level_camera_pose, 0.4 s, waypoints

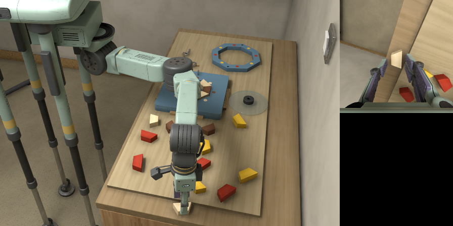R 34 861 628, 0 100 0, -9 0 100, 45. Base. Camera 1771, 0 65 76, 100 0 0
R509715407500600500491500600045 B500500500

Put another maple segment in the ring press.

R509720407500600499492501600021
